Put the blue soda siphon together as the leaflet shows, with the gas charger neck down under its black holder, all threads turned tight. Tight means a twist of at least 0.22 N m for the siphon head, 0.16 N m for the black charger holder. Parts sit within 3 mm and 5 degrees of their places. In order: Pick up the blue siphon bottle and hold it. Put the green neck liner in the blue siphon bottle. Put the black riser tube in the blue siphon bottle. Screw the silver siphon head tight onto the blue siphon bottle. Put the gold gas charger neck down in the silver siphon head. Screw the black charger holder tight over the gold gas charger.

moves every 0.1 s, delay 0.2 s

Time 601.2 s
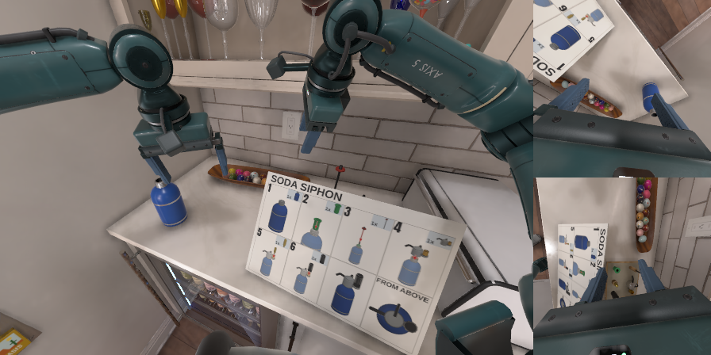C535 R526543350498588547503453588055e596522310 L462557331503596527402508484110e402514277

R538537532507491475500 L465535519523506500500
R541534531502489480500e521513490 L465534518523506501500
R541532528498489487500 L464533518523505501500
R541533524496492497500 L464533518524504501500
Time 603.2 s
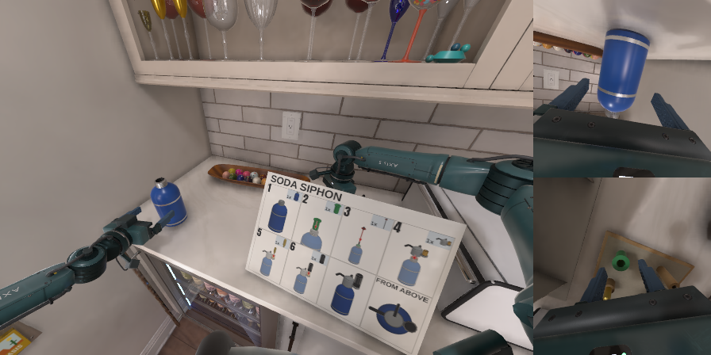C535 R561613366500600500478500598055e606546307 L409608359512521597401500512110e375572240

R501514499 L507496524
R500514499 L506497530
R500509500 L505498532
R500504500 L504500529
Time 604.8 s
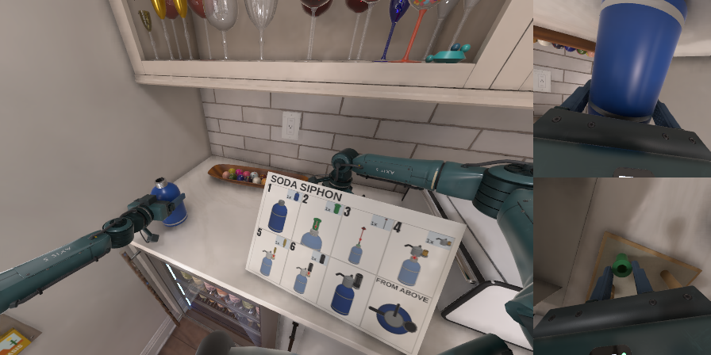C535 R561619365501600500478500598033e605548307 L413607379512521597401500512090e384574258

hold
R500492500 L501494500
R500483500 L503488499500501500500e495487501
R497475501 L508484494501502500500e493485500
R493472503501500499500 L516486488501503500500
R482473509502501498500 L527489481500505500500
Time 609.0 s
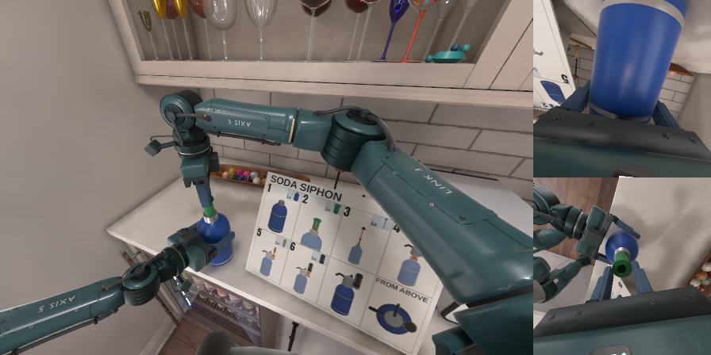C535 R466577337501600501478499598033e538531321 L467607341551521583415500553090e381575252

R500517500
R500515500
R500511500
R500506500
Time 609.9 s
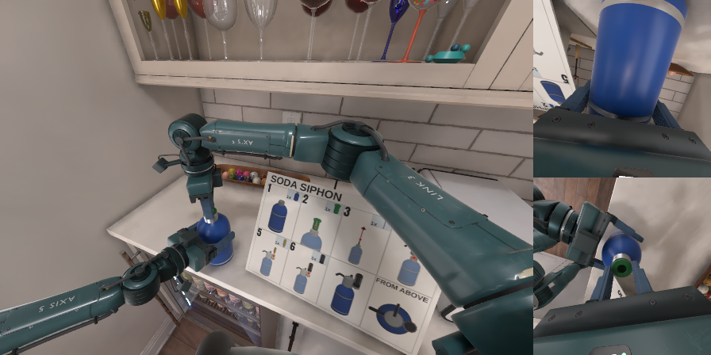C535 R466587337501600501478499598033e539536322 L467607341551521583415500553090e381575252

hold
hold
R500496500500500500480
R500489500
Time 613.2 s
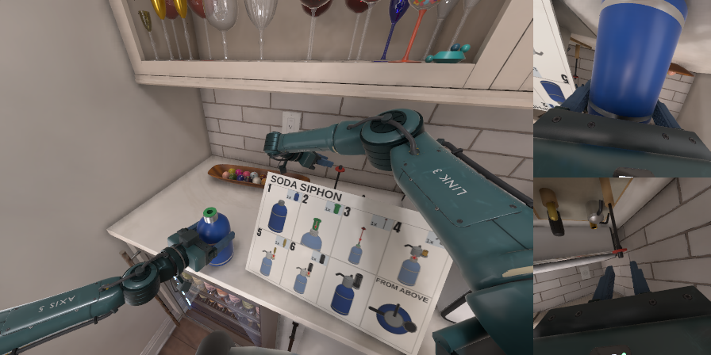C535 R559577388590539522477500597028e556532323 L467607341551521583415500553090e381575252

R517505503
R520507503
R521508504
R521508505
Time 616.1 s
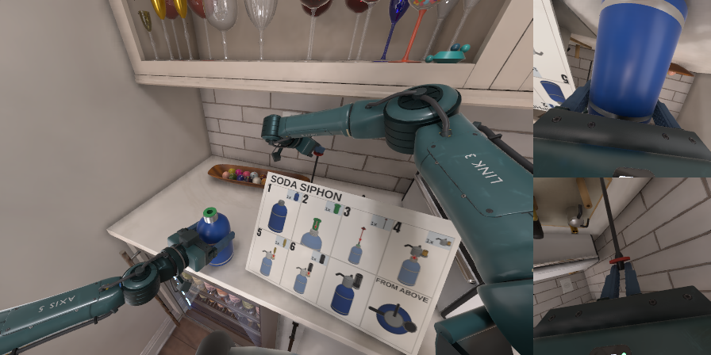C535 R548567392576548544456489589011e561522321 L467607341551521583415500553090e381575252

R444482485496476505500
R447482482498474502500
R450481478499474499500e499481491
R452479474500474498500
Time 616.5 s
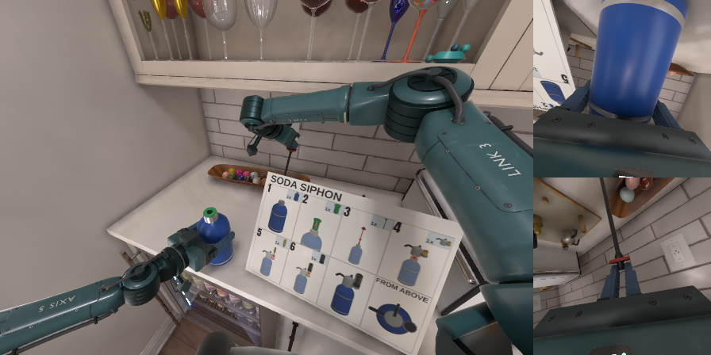C535 R524561388553561559431490572011e559516319 L467607341551521583415500553090e381575252

R455478470501476498500
R458477467502478498500
R460476465504480499500
R461476464505481499500
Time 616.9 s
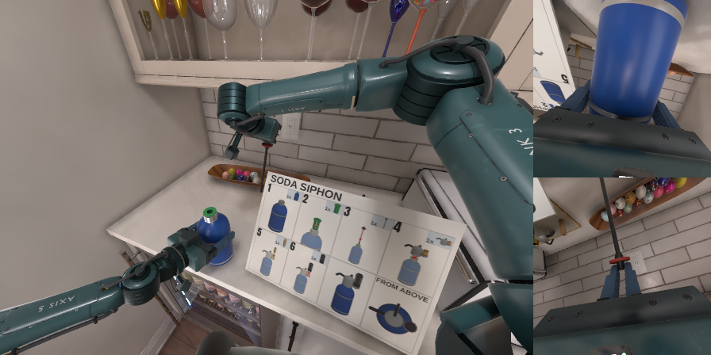C535 R503552378529560575409492541011e558508315 L467607341551521583415500553090e381575252

R462475463507481498500
R463476462508482498500
R463478460508483498500
R463481459508484497500
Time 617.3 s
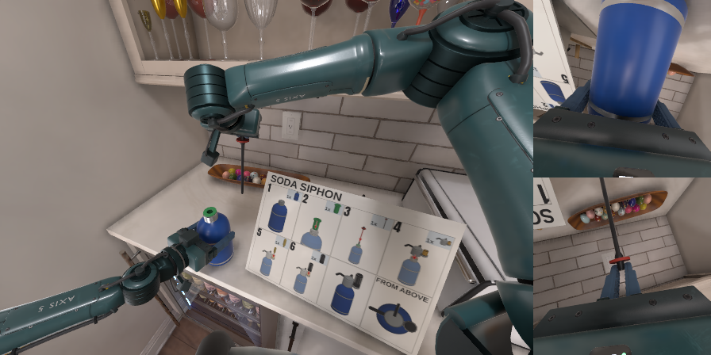C535 R486542363507554584401493513011e556501311 L467607341551521583415500553090e381575252

R466488460508485497500
R470495465507487498500
R480502476505490498500
R489506487503494498500
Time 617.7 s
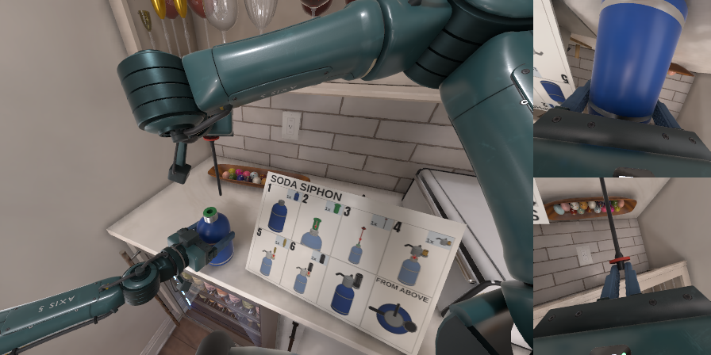C535 R471534346489543589401497489011e550495307 L467607341551521583415500553090e381575252

R496506495
hold
hold
hold
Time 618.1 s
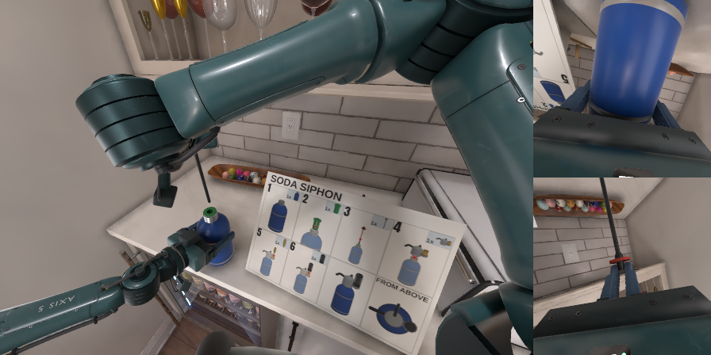C535 R465535338481539590402500479011e546495305 L467607341551521583415500553090e381575252

R500502501498500499500
R500505502495500499500
R500508503493500499500
R500510503492500499500
R500514501495500499500
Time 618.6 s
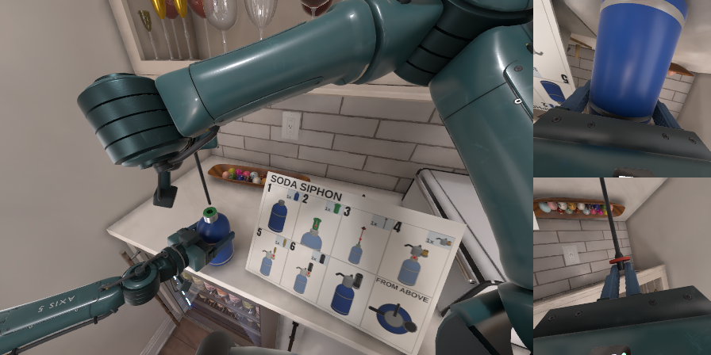C535 R465536339481542589402500479011e546495306 L467607341551521583415500553090e381575252

R500518500498500499500
R500526500
R500533500
R500537500
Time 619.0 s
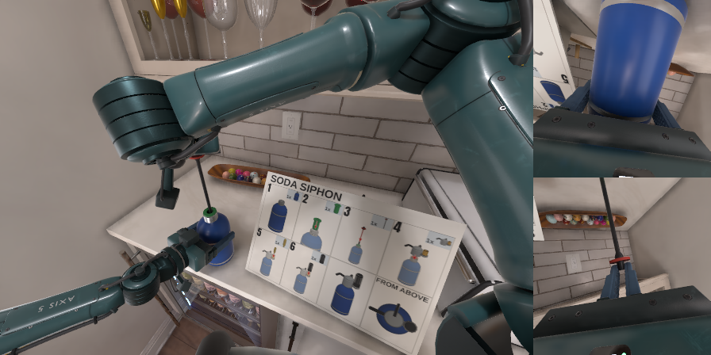C535 R465542339482549585402500479011e546498308 L467607341551521583415500553090e381575252

R500538500
R501539499
R501538500
R501538500
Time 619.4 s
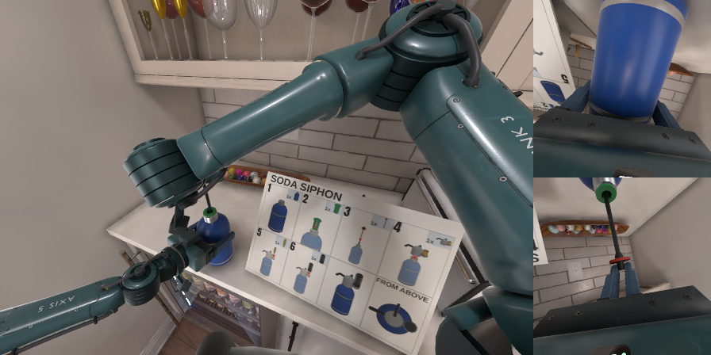C535 R465557340482549585402500479011e542504311 L467607341551521583415500553090e381575252

R500537499
R501533499
R501527500499500500500
R501519500
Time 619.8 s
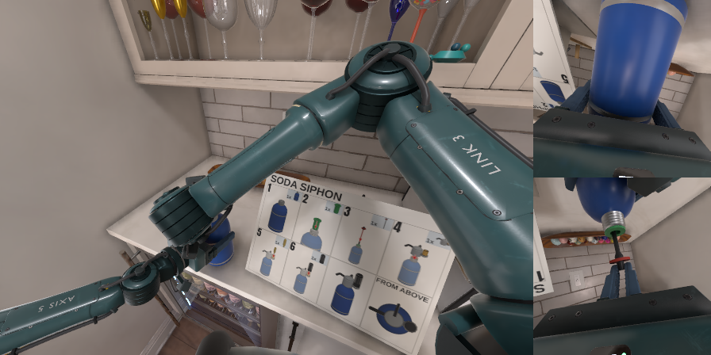C535 R465573340482549585402500479011e538511314 L467607341551521583415500552090e381575252

R500512500
R501507500
R501503501
hold
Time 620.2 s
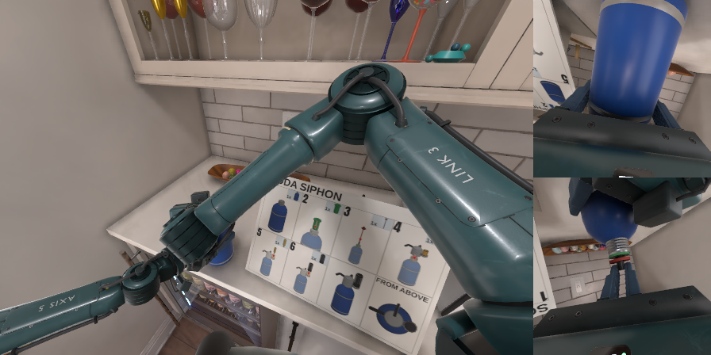C535 R465582340481549585402500479011e535516316 L467607341551521583415500552090e381574253

hold
R501501501500500500515
hold
hold
hold
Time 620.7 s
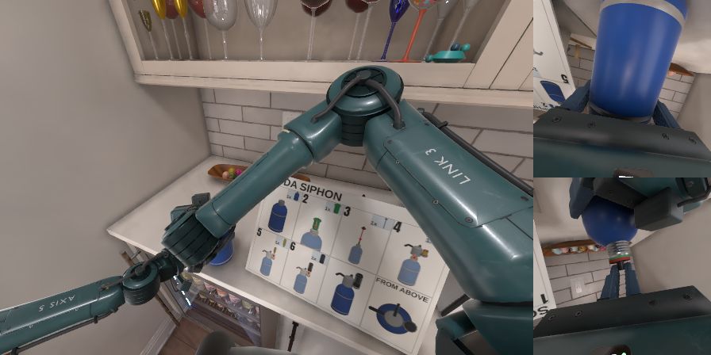C535 R465582340481549585402499479011e535517316 L467607341551521583415500552090e381575253

hold
hold
hold
hold
R500495500
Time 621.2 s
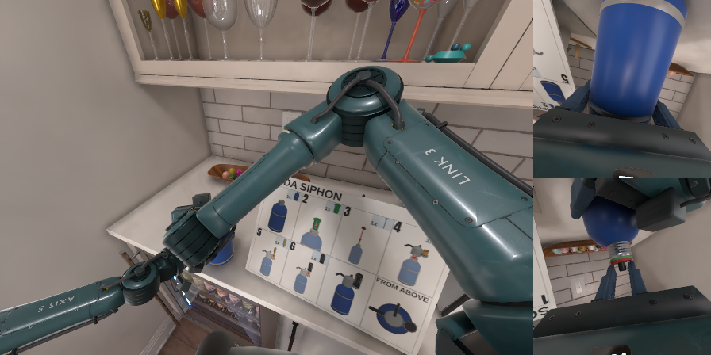C535 R466583340481549585402499479026e535517316 L467607341551521583415500552090e381575252

R500487500
R504476503502499498540
R513465507504497496540
R524458512506495495540e534469492
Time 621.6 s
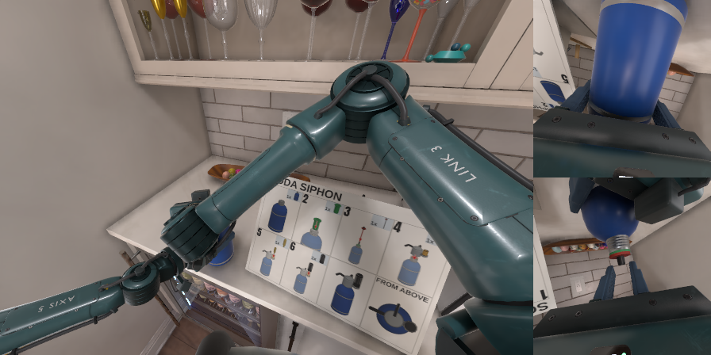C535 R466579340481549585402500479027e536515316 L467607341551521583415500553090e381575252

R532457514507494495532e544469490 L500500500500500500500
R538462516506495497500
R543469517503497499500
R548478518498499503500
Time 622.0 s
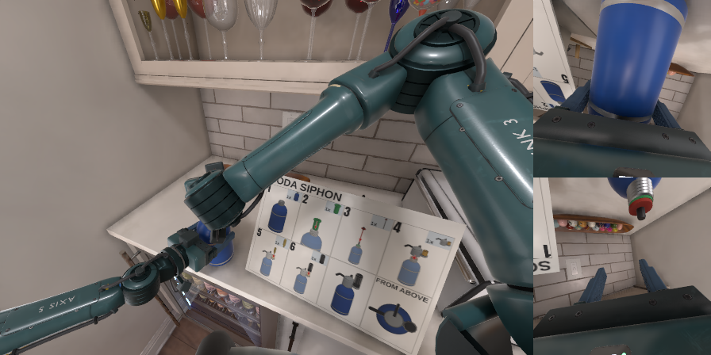C535 R476562345478543588404508472063e549504313 L467607341551521583415500553090e381575252

R551487518494501507500
R553495517491504510500
R554500516488506513500e567519480
R554504515486508515500e563524476
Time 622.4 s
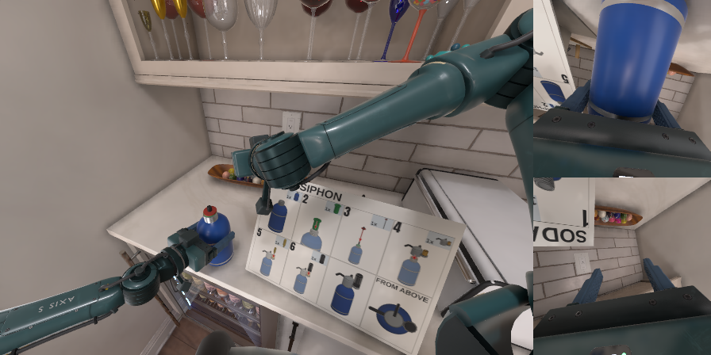C535 R497554352475545586404501471072e577502309 L467607341552521583415500553090e381575252

R554507514485510517500e559529474
R554510513484512519500e552533472
R554512513483514521500e547535470
R553515512482516522500e539535470
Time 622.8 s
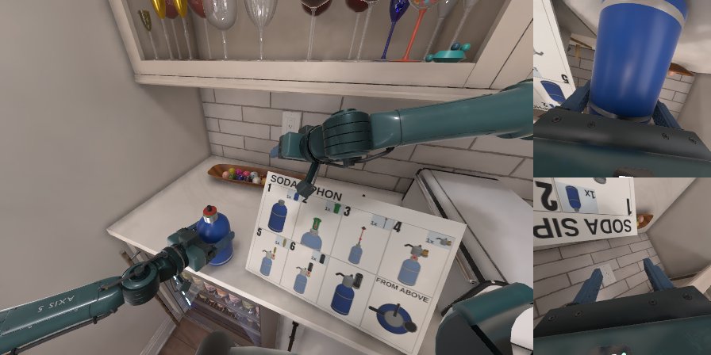C535 R520556358473556578405474486072e604512299 L467607341552521583415500553090e381575252

R553517512481518524500e533536470
R551520511482519524500e526532471
R550523511482520523500
R548527510482521522500
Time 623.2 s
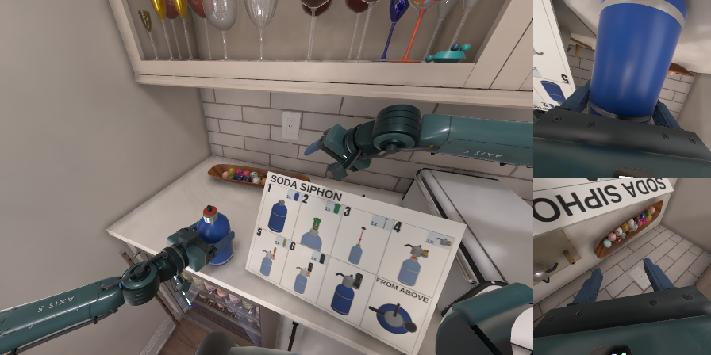C535 R542563362469566569420443518072e621527286 L467607341551521583415500553090e381575252

R547532510483520520500
R545536511484519516500
R542538512484516511500
R539539512483513506500
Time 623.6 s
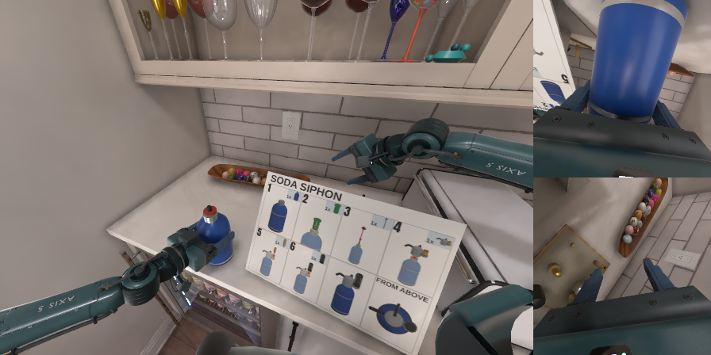C535 R562576366466572561450432553072e628538276 L467607341551521583415500553090e381575252

R539541513481509502500
R539541516479506496500e487493528
R541539518475504490500
R538532518473503486500
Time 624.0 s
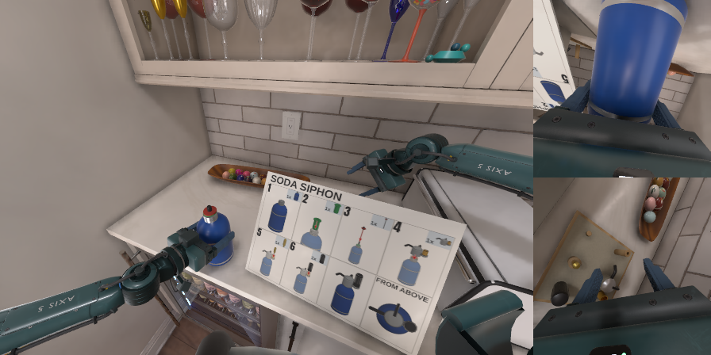C535 R579593372470584546466446577072e628540277 L467607341551521583415500553090e381575252

R534521518474504483500
R528513515477506483500
R518510511484506487500
R510508506491505492500
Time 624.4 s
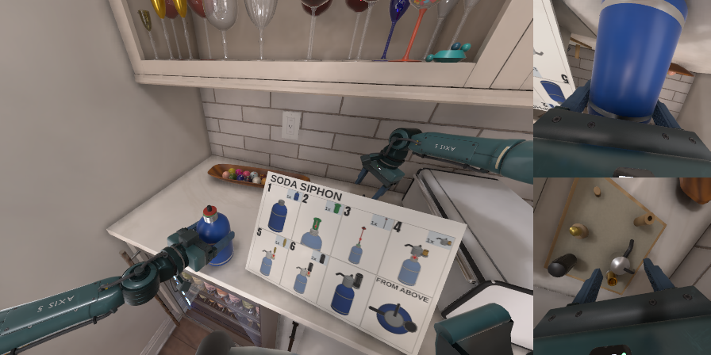C535 R595604379490599512465485592072e615535297 L467607341551521583415500553090e381574252

R505505502
hold
hold
hold
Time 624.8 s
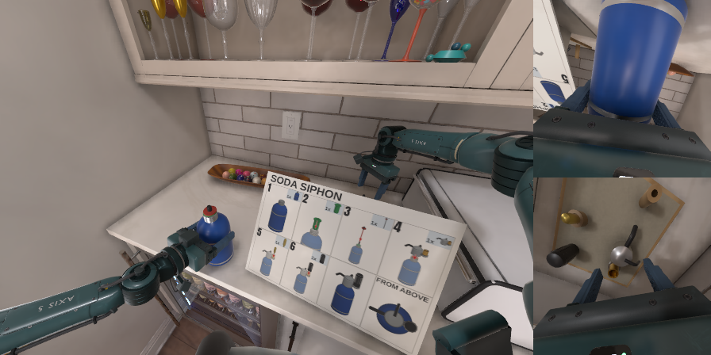C535 R599607381500600500469500595072e604536308 L467607341551521583415500553090e381574252

R500506500500501499500
R499513500
R499520499499500499500
R499523499
R499524500
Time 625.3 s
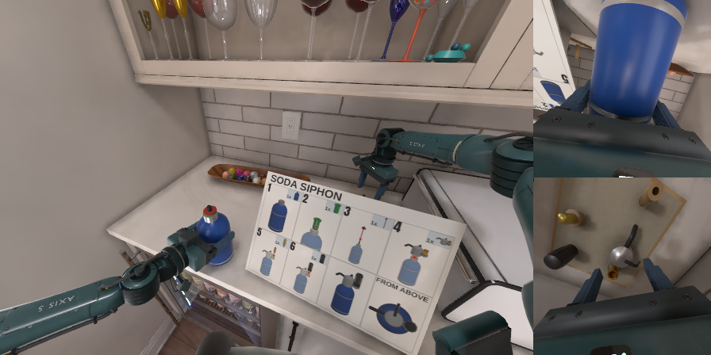C535 R599609381501600500470500595072e604537308 L467607341551521583415500553090e381575252

R500524500
R500525500
R500524500
R500520500
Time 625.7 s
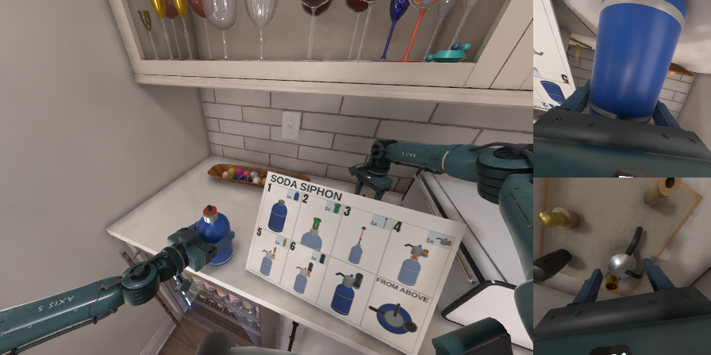C535 R599619381501600500470501595072e602541310 L467607341551521583415500553090e381575252

R500516500
R501509500
hold
R500500500
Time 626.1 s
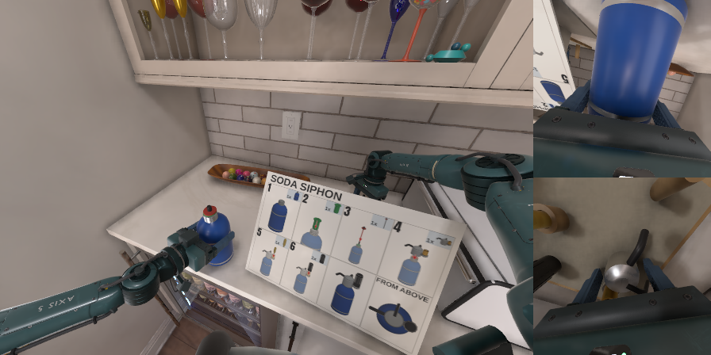C535 R599628381501600500470501595072e600546311 L467607341551521583415500553090e381575252

R500500500500500500468
hold
hold
hold
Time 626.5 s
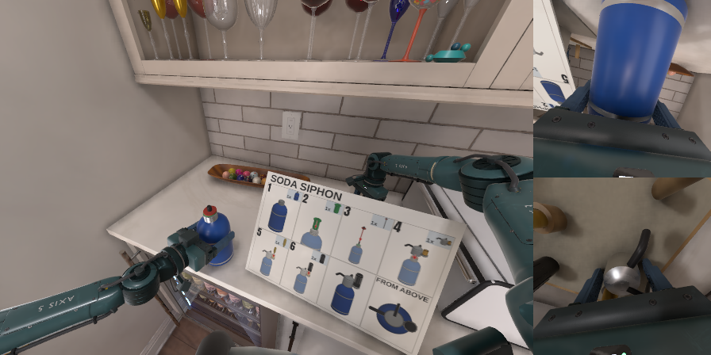C535 R599628381501600500470501595064e600546311 L467607341551521583415500553090e381575252

hold
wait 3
R500492500
R499483500500499500500
R497474499500496500500
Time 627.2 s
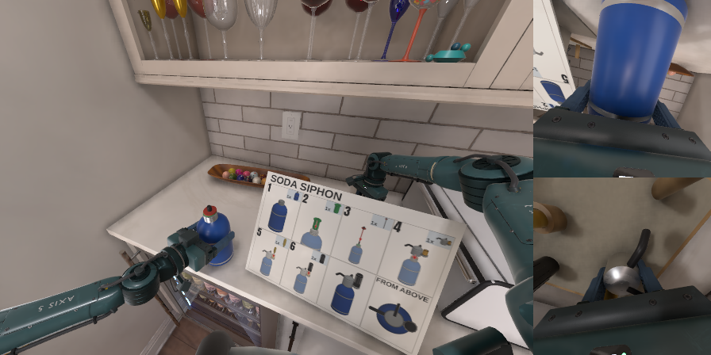C535 R599628381501600500470501595051e600546311 L467607341551521583415500553090e381575252

R492471496499492500500
R480471492499489501500
R468473489498487501500
R456476489497487501500
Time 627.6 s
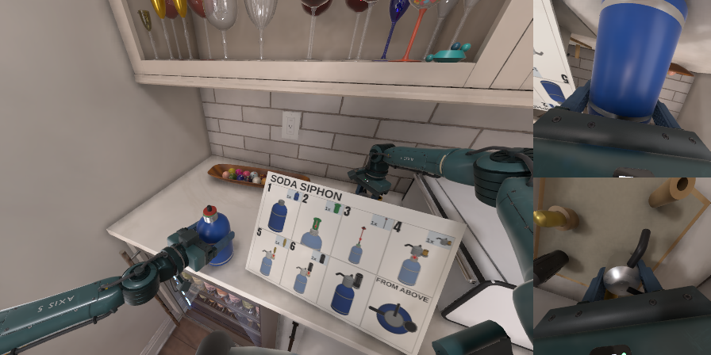C535 R597619380501600499464501593051e603542309 L467607341551521583415500553090e381575252

R448481492496488501500e487486507
R444487498497489501500e478489514
R444491502497491501500
R444495507498493500500
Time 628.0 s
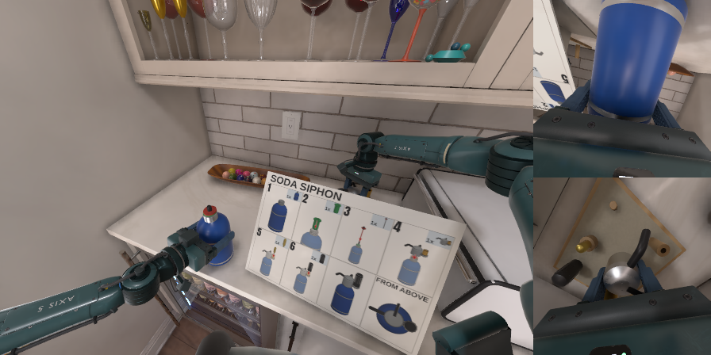C535 R580610376500600496448503585051e602535309 L467607341551521583415500553090e381575252

R444497509498494500500
R444498511499495499500
R445497512499495499500
R445497511500495499500
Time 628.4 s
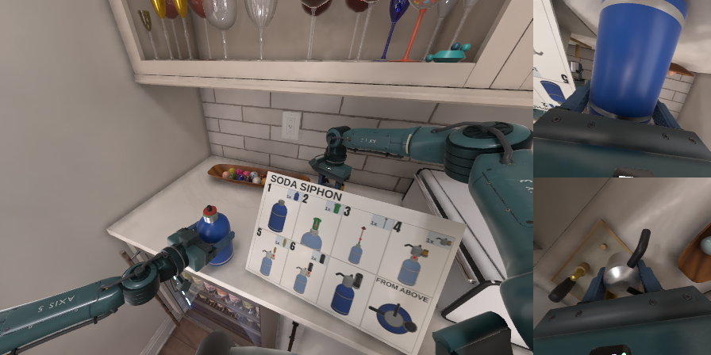C535 R557607379501600493438506579051e588535317 L467607341551521583415500553090e381575252

R444496510501493499500
R444495508502490499500
R443494505503488500500
R444493500504484500500
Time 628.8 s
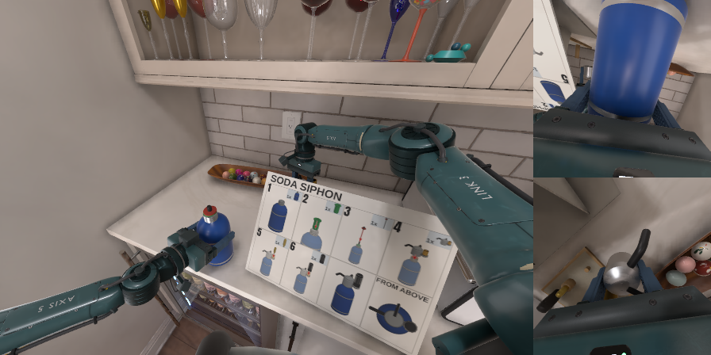C535 R533606383503600492432508573051e567537323 L467607341551521583415500553090e381575252

R445490496505479500500
R446486491504475500500e466491495
R448482486503471500500
R452478481501468500500
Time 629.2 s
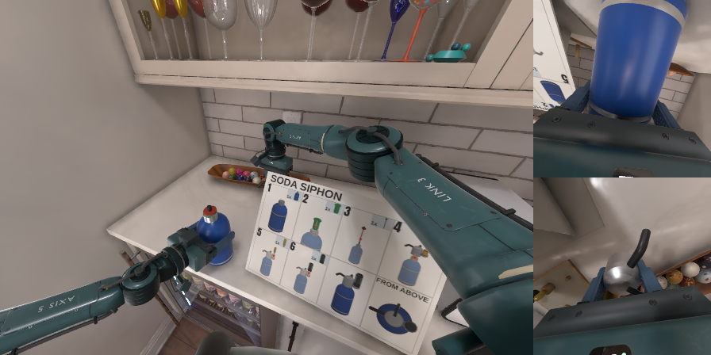C535 R510603384505600498417505556051e549538324 L467607341551521583415500553090e381575252

R456475476500467500500
R461470471499469500500
R467469466498471500500
R471468462497474501500
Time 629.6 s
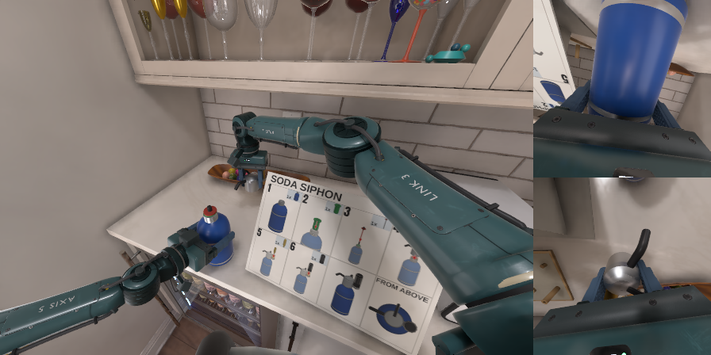C535 R489594377505600503401504514051e538533321 L467607341551521583415500553090e381575252

R474469458497477502500
R477472455498478502500
R479476453498478501500
R480484454498478501500e500484494
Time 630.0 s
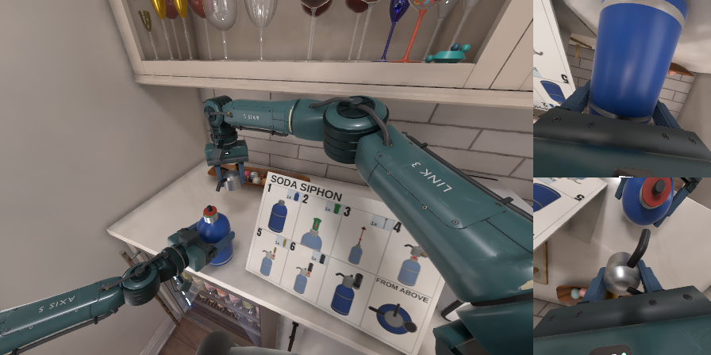C535 R476581361503600501403503475051e536525319 L467607341551521583415500553090e381575252

R482493458499478502500
R488502471500481502500
R494506485500486501500
R497505495500492500500
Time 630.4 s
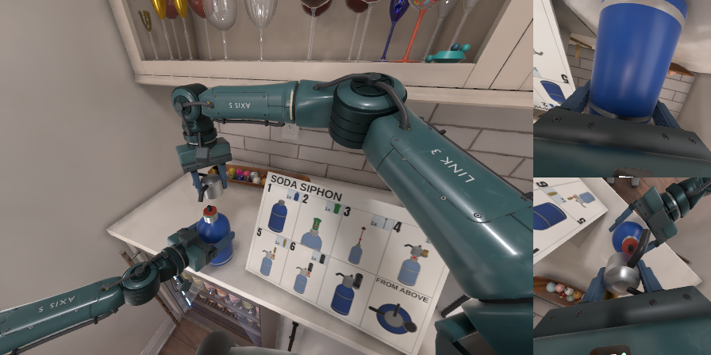C535 R467575342501600500416501445051e537518317 L467607341552521583415500553090e381575252

hold
R500500500
hold
hold
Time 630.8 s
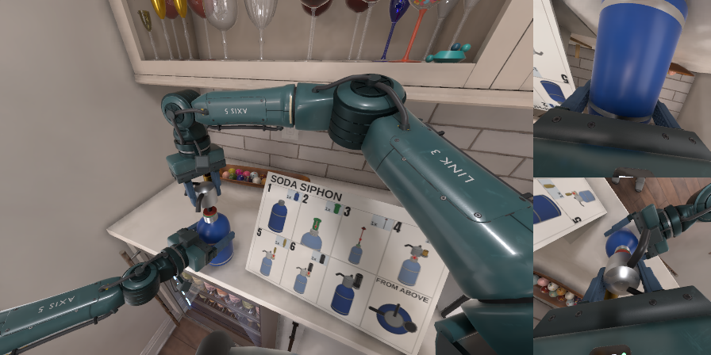C535 R465577338500600500425501434051e537519317 L467607341551521583415500553090e381575252

R500504499
R500509497
R500513497
R499514499
R500515500
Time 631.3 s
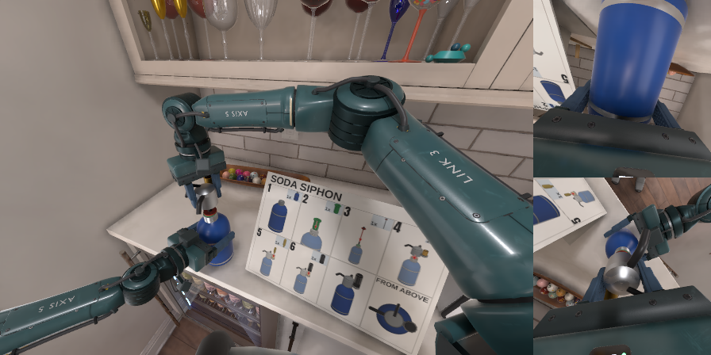C535 R465579338501600500425501434051e537519318 L467607341551521583415500553090e381575252

R500516500
R500514500
R500510499
R500505500
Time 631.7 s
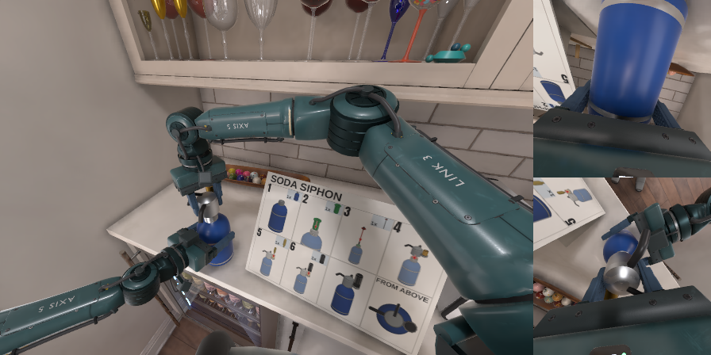C535 R465585338501600500425501434051e537523319 L467607341551521583415500553090e381575252

R500504500
hold
hold
R500504501500508500500
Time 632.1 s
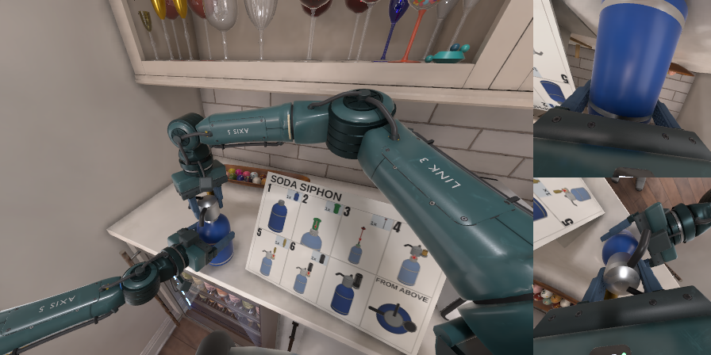C535 R465587337501600501425501434051e537523319 L467607341551521583415500553090e381575252

R500504501500518500500
R501504501500531500500e499495498
R501504501500543500500e498494498
R501504501500551499500e498493497
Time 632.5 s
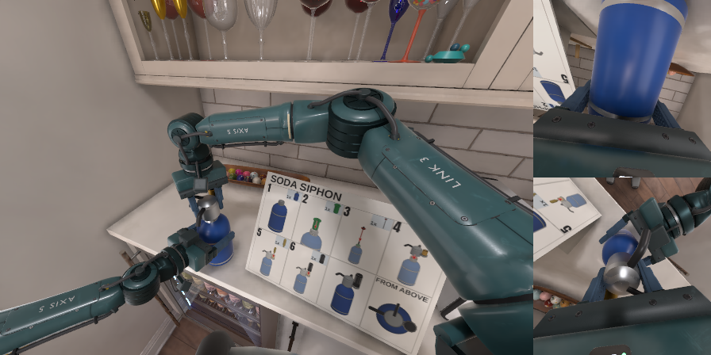C535 R465587338501600501415501448051e537523319 L467607341551521583415500553090e381575252

R502504501500554499500e497492497
R502504501500555499500e497492496
R502504500500555499500e497492496
R502504500500554499500e496492496
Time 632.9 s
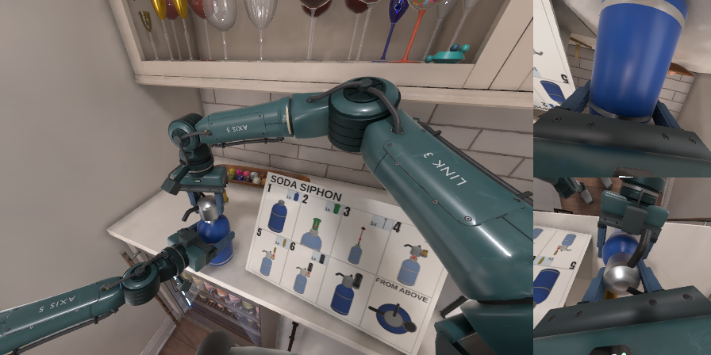C535 R465587338501600501402500518051e536520318 L467607341551521583415500553090e381575252

R502504500500554499500e496492496
R502504500500555498500e495493495
R503504499499555498500e495492495
R502504499499554498500e494492494
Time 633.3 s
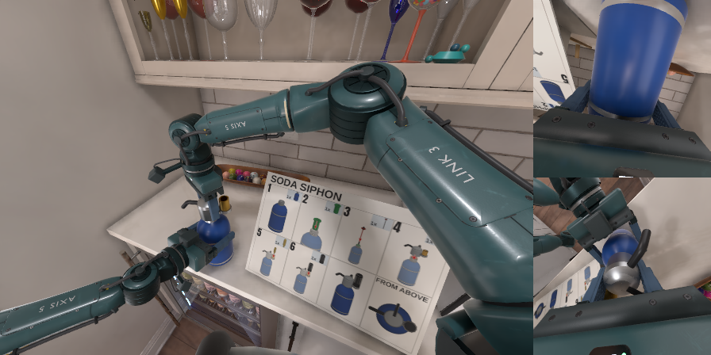C535 R466587338501600501443500582051e535516316 L467607341551521583415500553090e381575252

R502504499499554498500e494491493
R502504498499555498500
R502504498499555499500
R502504498499554499500
